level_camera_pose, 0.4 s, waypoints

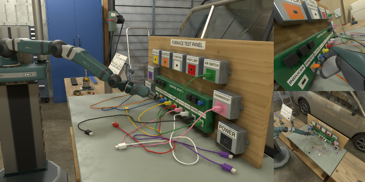R 105 332 1201, 81 45 37, 42 -1 -91, 4, tips 16 36 123, 15 65 126, 6 45 62. Base. Camera 395, 0 24 97, 100 0 0
R526583550581545537542499409004t500500500i500500500m500500500 B500500500

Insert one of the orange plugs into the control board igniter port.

R521579550581546537542499409018t499488501i500508499m500499506
